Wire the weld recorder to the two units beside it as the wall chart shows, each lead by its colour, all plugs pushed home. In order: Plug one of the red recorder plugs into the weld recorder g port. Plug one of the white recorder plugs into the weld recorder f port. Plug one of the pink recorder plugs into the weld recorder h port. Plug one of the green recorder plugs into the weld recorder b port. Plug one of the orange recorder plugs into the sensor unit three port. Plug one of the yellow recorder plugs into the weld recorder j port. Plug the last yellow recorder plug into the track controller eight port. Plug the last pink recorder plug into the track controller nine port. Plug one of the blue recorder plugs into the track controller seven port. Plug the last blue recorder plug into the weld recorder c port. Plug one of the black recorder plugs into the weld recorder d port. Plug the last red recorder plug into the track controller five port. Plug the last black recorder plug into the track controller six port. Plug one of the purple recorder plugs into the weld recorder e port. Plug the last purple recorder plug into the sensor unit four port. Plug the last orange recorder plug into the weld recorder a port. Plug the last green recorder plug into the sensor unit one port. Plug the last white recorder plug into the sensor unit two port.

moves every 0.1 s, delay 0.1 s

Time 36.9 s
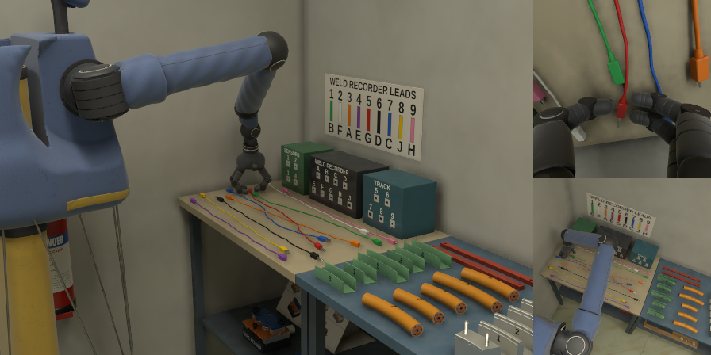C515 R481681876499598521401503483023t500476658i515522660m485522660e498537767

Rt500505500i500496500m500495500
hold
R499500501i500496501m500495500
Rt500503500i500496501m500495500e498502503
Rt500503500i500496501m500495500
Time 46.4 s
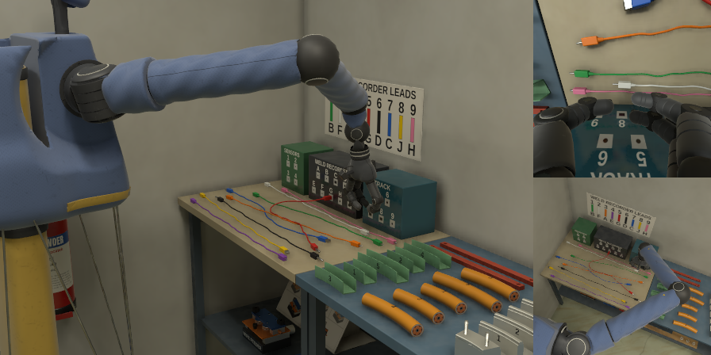C515 R576662750515599508453500588024t500476659i515523660m485522660e523533652

R502510495
hold
hold
hold
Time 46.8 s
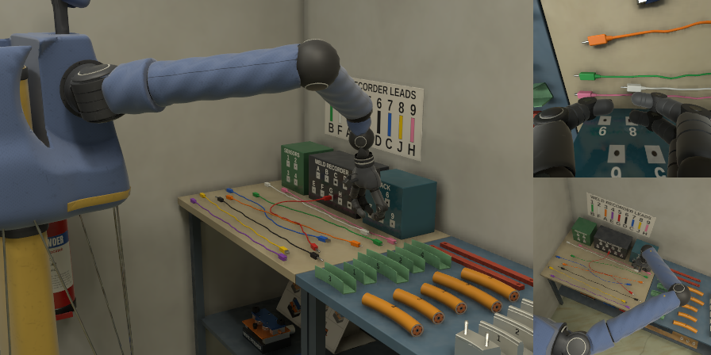C515 R578666748515599508454500589024t500476659i515523660m485522660e523536650

R498509500
R498519501
R498526500e504522506
R498524501500500499500e503526501
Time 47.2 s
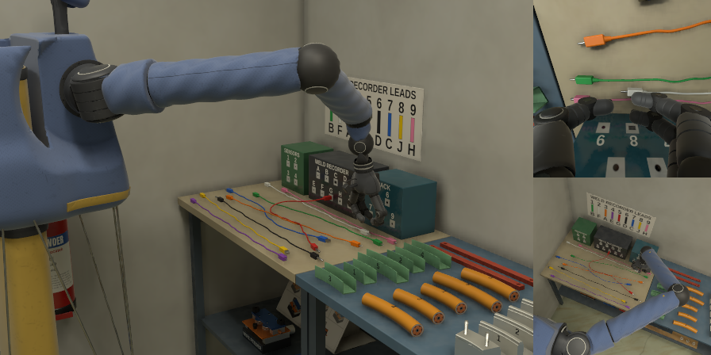C515 R578672748515599508454500589024t500476659i515523660m485522660e523538651

R497521500e503525502
R498514500
R498507500
R497502499
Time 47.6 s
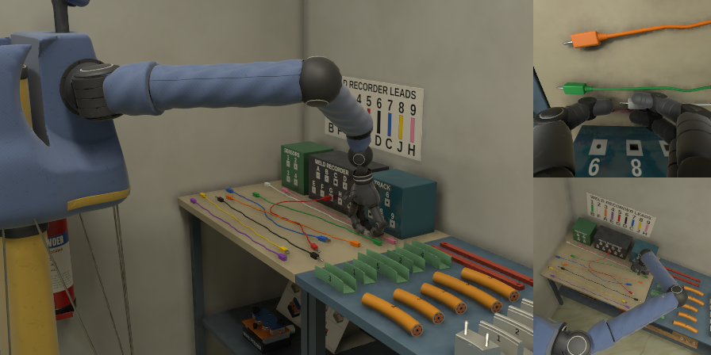C515 R578680748515598508454500589024t500476659i515522660m485522659e524546651

R491500496
R484500492m500501501
R481500490
R482500490499500500500
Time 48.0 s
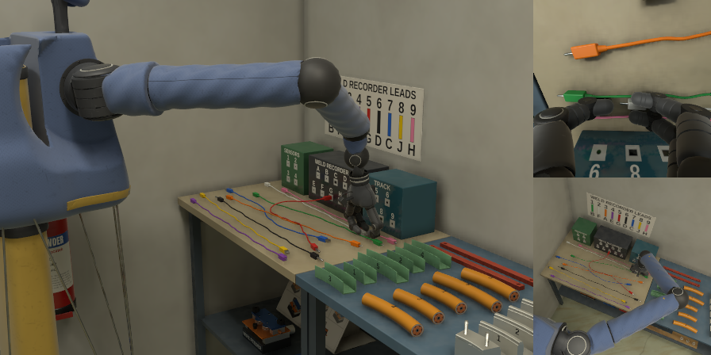C515 R574680746516598508454500589023t500476659i515522660m485521659e524547649

R488500494m500501502
R494500498i500500501m500502502
hold
hold
R497488500
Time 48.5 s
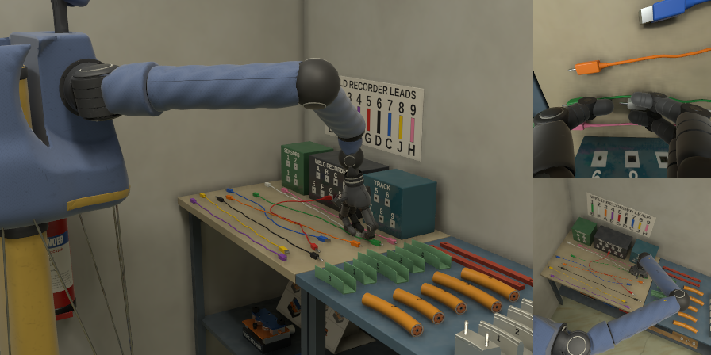C515 R570680744516598508454500589023t500476659i515522660m485521659e523547645

R497478501500502500500m500503502e499490500
R497477503500509499500m500501501
R495485505499517500500m500499500
R495492505499523500500m500499499
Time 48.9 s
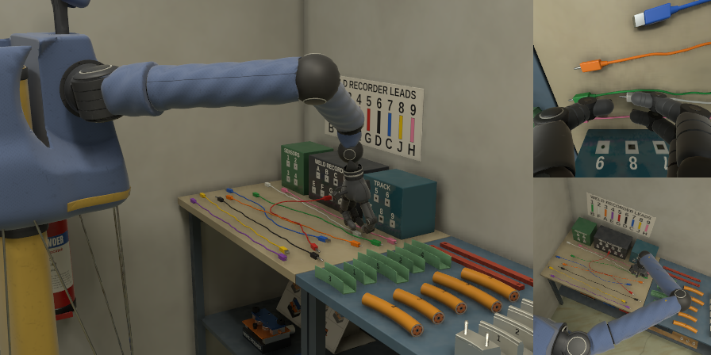C515 R570674744517598507459500591024t500476659i515522661m485523661e523544645

R497496505499527500500
R497497505499529499500i500500499e505504519
R497497504499529499500e505503521
R496497504499529499500e504503519
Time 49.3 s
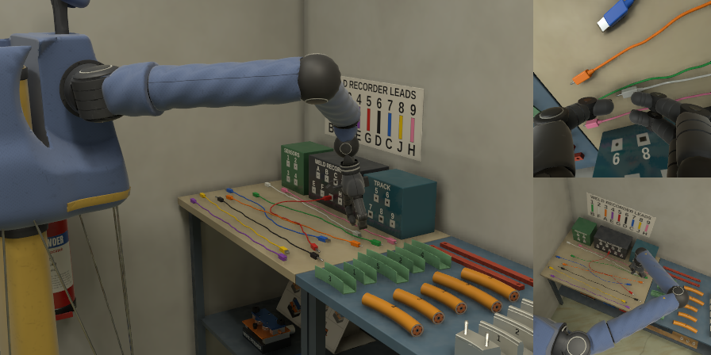C515 R569672746518598500495501600024t500476659i515522661m485522660e524544650

R496498504499529500500e504506519
R497498505499529500500e504505520
R497499505499529500500
R496499505499529499500e504505525
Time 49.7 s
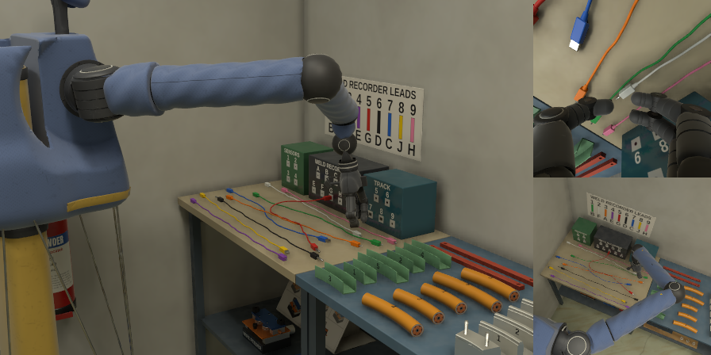C515 R568672747517598492536501593024t500476659i515522660m485522660e526545658

R495498506499528499500e503494527
R496498505499527500500e502493525
R497498505499525500500e502499521
R497499503499520500500e502500520
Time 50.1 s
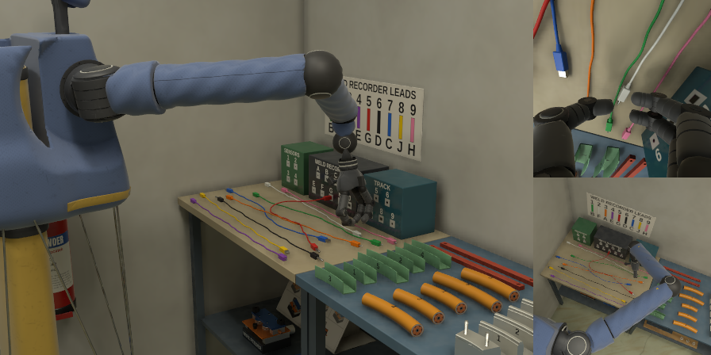C515 R567672749513598485571501571024t500476659i515522660m485522660e527543667

R498498503499515500500e501494518
hold
R498499500500502500500
hold
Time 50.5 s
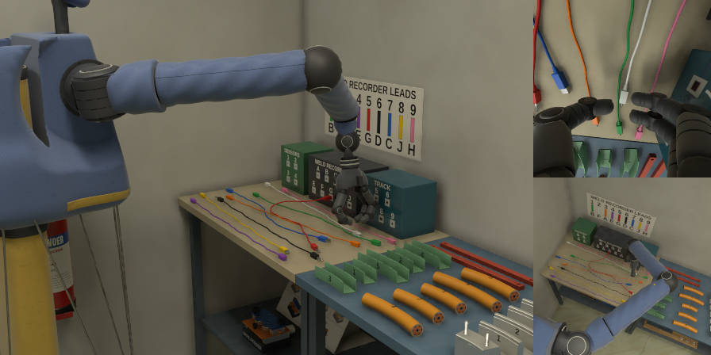C515 R566672750509598481585502553024t500476659i515522660m485522660e527542673

R499498500
R499498501
hold
R499502501500501500500
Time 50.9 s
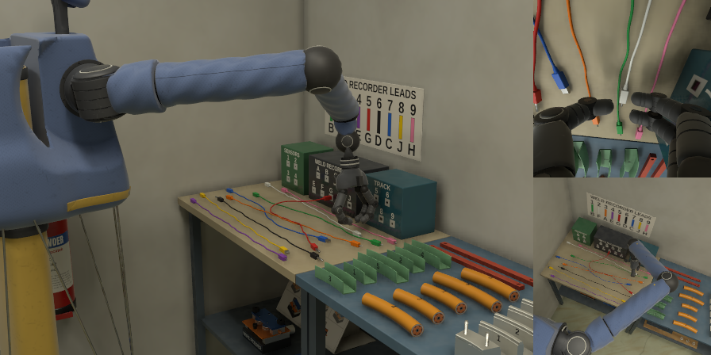C515 R566672750509598482585502553024t500476659i515522660m485522660e527542673

R500509502500503500500e501506508
R500515502500504500500
R500515502
R499513501500501499500
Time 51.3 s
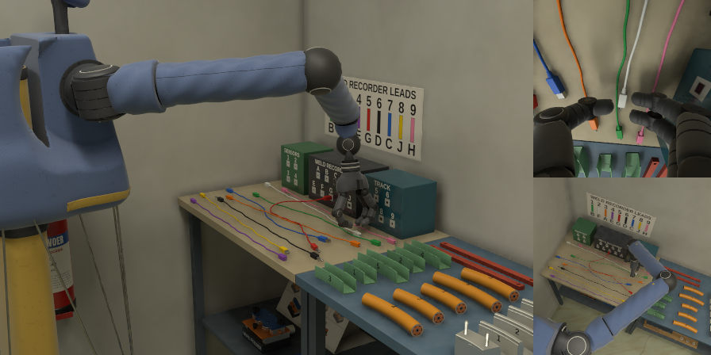C515 R567676751509598481586502550024t500476659i515522660m485522660e527543675

R499510501
R498507500
hold
Ri500500501
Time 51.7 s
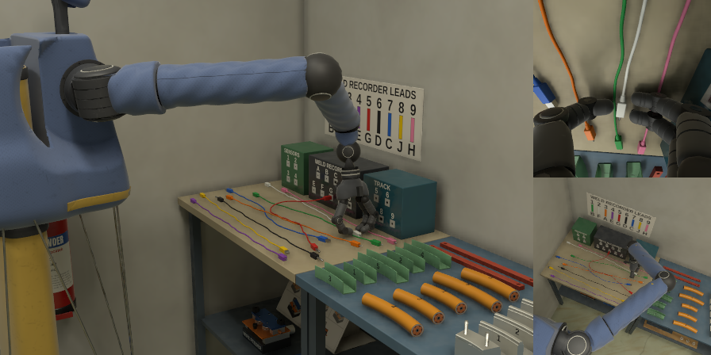C515 R567681751509598481587502550024t500476659i515522659m485522660e528547676

Rt500504500i500497501m500496500
Rt500505500i500496501m500495500
Rt500505500i500496501m500495500
Rt500504500i500496501m500495500
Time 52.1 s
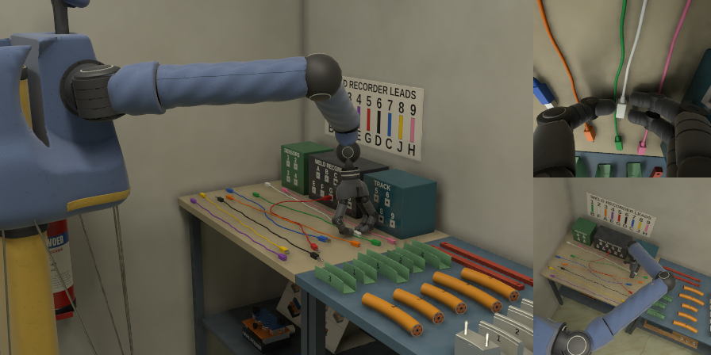C515 R567681751509598481587501550017t500480659i515519660m485519660e528547676

Rt500503500i500496501m500495500
Rt500503500i500496501m500495500
Rt500499499i500495500m500500499
R499500500i500495500m500501499
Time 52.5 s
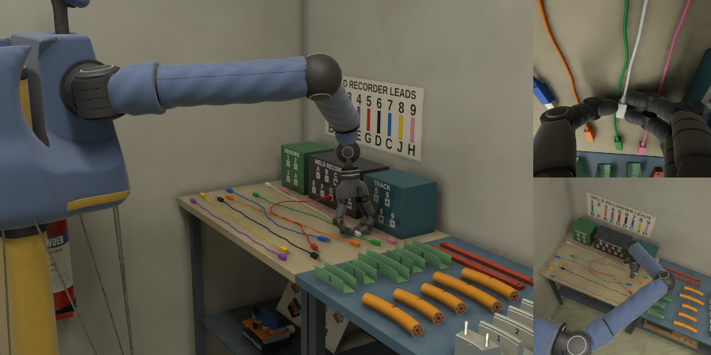C515 R567681751509598481587501550009t500483659i515514660m485514661e528547676

Rt500506497i500496498m500494497
Rt500513493i500493495m500488495
R498499500t500518490i500489493m500485492
Rm500485493
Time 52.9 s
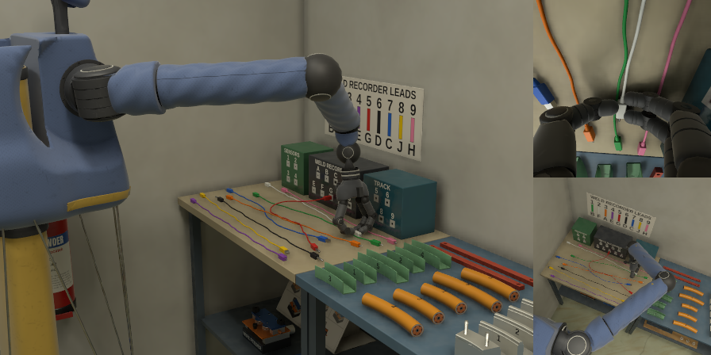C515 R567681751509598481587501550006t500484658i515511659m485514660e528547676

hold
hold
R499488500t500516490i500488494m500485492
R498476501500499500500
R493463504500495500500e498479497
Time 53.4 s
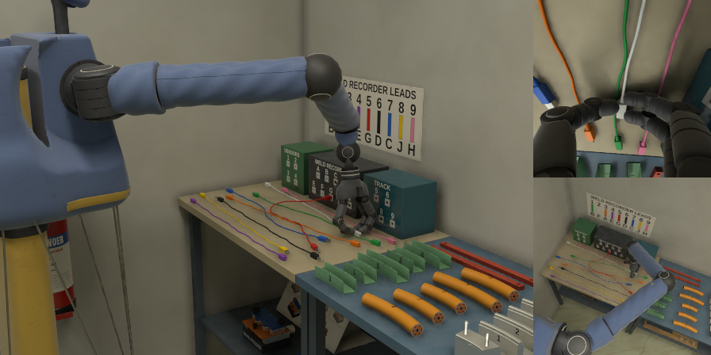C515 R567680751509598481587502550006t500484658i515511658m485514660e528546676

R486456508499489500500
R478449514499482500500
R471448520499476501500
R468455527499473501500e495471507
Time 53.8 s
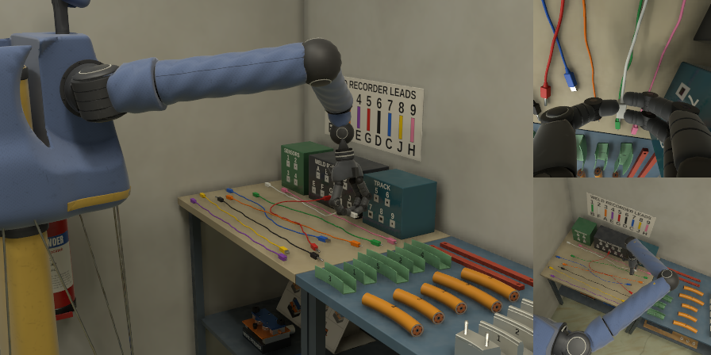C515 R562663754512598483578501562006t500484658i515511659m485514660e526535673

R466462534499472501500e495472516
R467474539499473501500e494469527
R469484541499473501500e494473531
R470494544500473501500e496486532
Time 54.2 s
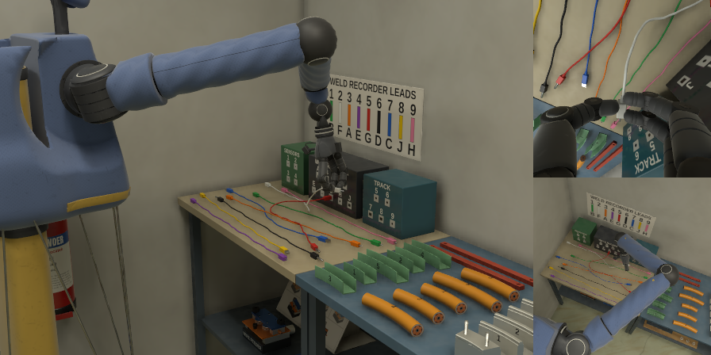C515 R549648767518598487548503588006t500484658i515511659m485514660e524522679

R469500547500473501500e497495534
R469504550500472500500e497500538
R469506553500472500500e497503540
R472511552500473500500e499514537
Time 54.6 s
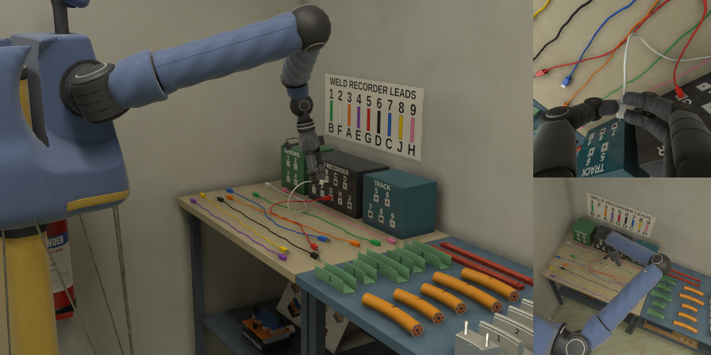C515 R537647787521598494511504599005t500484658i515511659m485514660e522517695

R476516550500473500500e500520534
R481525549501473500500e499523535
R488531547501473500500e498523534
R496533541501476500500e498523529
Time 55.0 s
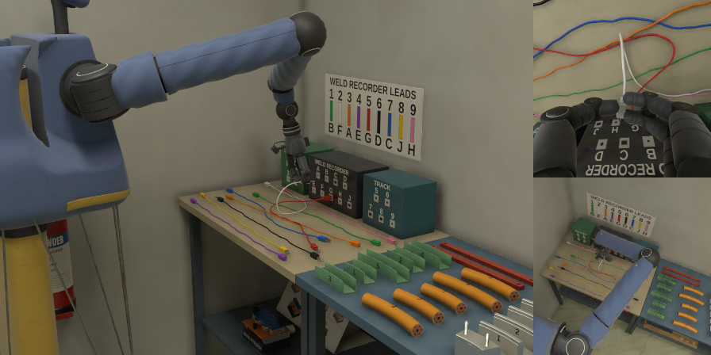C515 R528655808521598501472505596005t500484658i515511659m485514660e521522711

R504530534501481499500
R513522526501489499500
R518517519
R521513514
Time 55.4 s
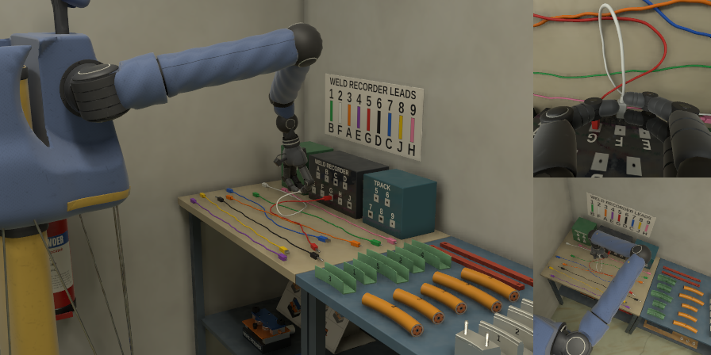C515 R529667823520598506446506584005t500484658i515511659m485514660e519530723

R518509510
R511504506
hold
hold
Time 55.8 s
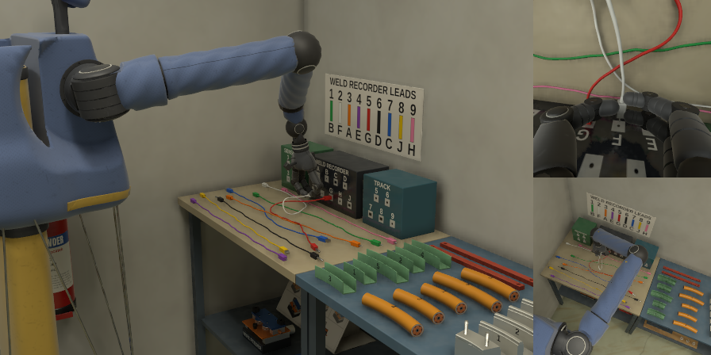C515 R536672828520598507446505584005t500484658i515511659m485514660e519535727

hold
hold
hold
hold
R499499499
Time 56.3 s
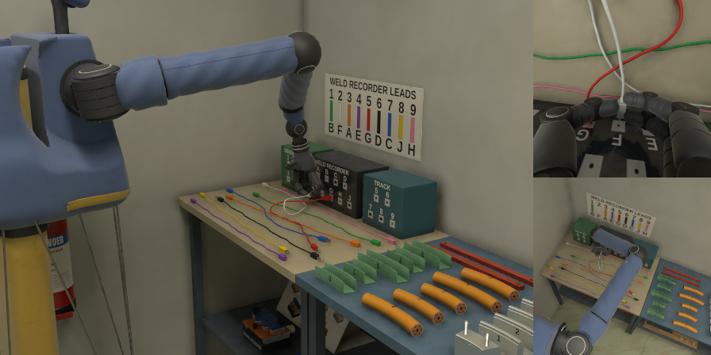C515 R537672828520598507446505584005t500484658i515511659m485514660e519535727

hold
hold
hold
R502498503
R505498505501501500500e499502504
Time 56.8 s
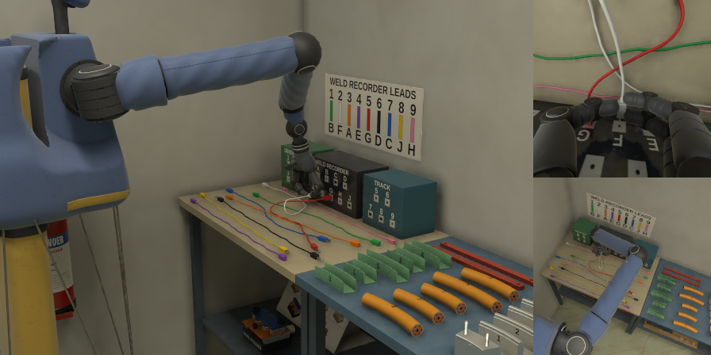C515 R537672828521598507446505584005t500484658i515511659m485514660e519535727

R506499505
R505499504
R504499504
R504498504
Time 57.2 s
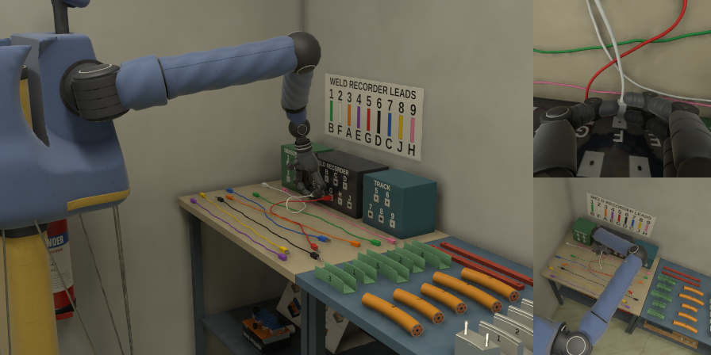C515 R539672830520598508447504585005t500484658i515511659m485514660e519535728

hold
hold
hold
R503498503
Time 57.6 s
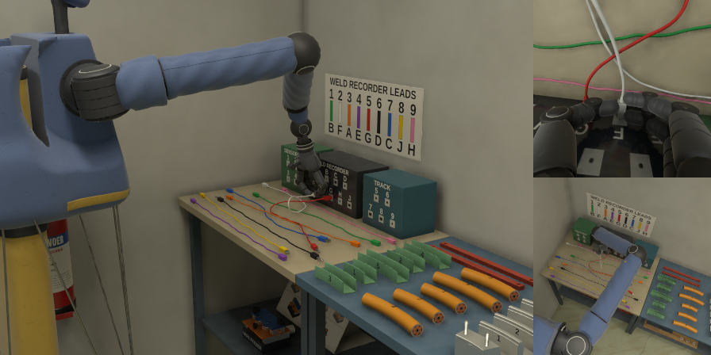C515 R540672830520598508447504585005t500484658i515510659m485513660e519536728

R506498505
R508498506
R509498506
R508498505
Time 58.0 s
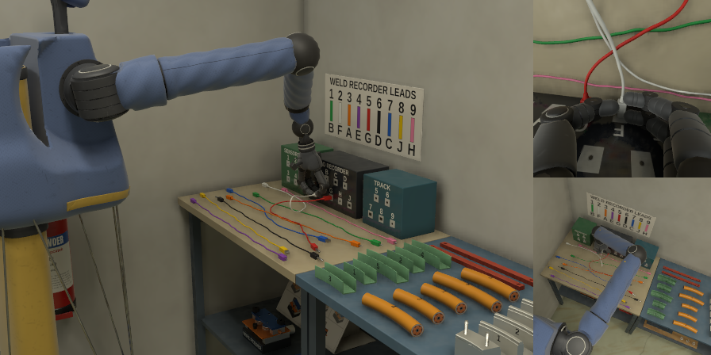C515 R542672832520598508447504585005t500484658i515510659m485513660e518536729

hold
R503498503
R501498502
hold
hold
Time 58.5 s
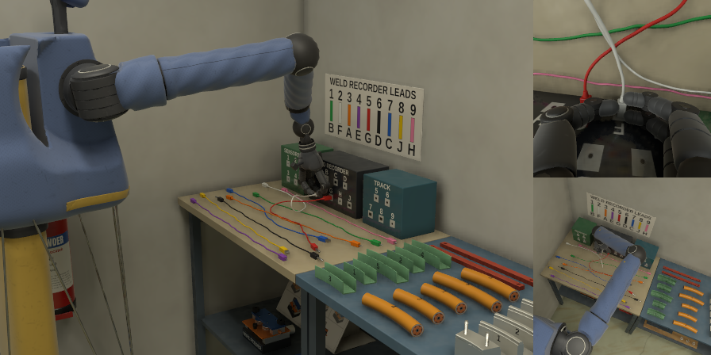C515 R543672832521598508447504585006t500484658i515511659m485513660e518537729

R500498501t500517490
R498498500t500511493i500494496m500490495
Rt500501498i500504499m500501498
R498498500t500493500i500511501m500508500
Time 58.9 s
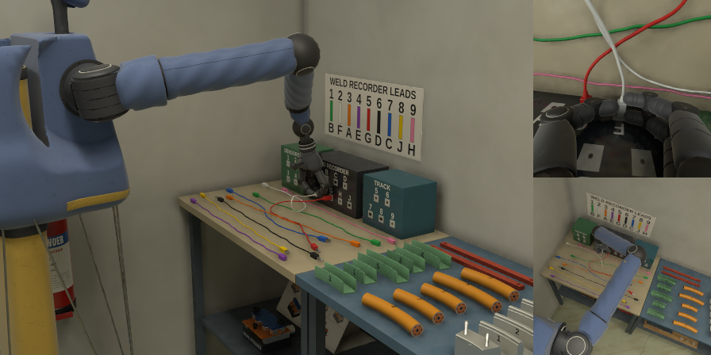C515 R543672832521598508447504585006t500484658i515511659m485513660e519537729

Rt500492500i500512501m500509500
R496497499t500492501i500509502m500509501
R490494495t500493502i500503501m500503501
R483489491e501492494
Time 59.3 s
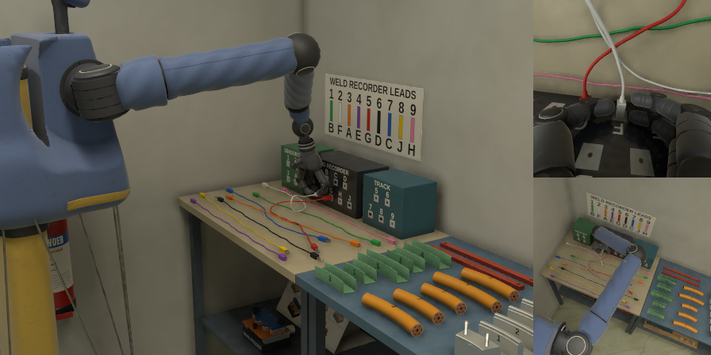C515 R542672832521598508447505585024t500477658i515522660m485523660e519536729

R477483488t500499500m500499500e501487491
R472478489t500502500
R466474502500498501500
R462474520500495501500t500502500
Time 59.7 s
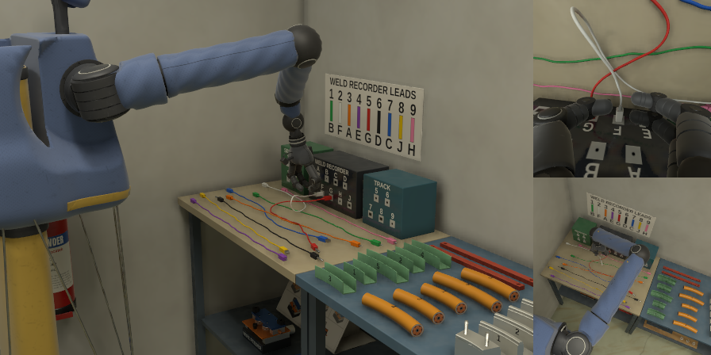C515 R532665827521597508447504584025t500475659i515522660m485522660e519531724

R466483541499493501500e486495535
R474493555499492502500e481501548
R477498562500491502500e479508552
R478498562500491502500e478511549
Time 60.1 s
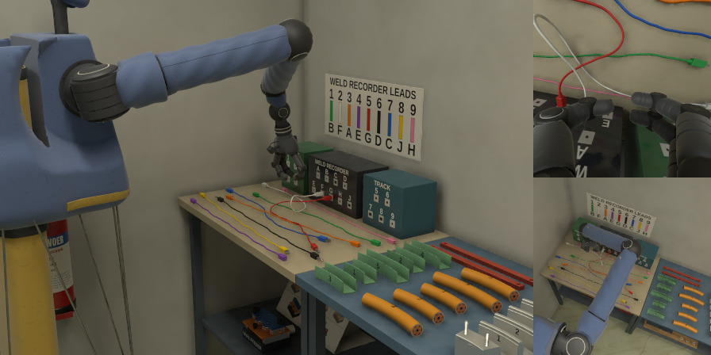C515 R520659845518598510438504578024t500476659i515522660m485522660e514527736

R478498560501491502500e476512549
R478498560501491501500e472511550
R478498560501491501500e469513551
R478499561501491501500e466516551
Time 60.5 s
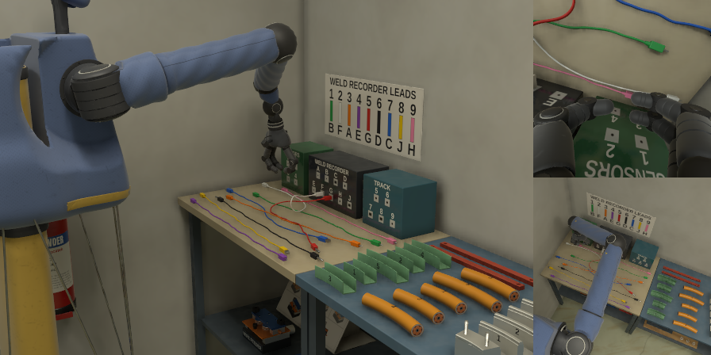C515 R511659870514598512428502570024t500476659i515522660m485522660e503530757

R480504556501492501500e466520548
R483511547501494500500e468523542
R488516531501497500500
R493517517
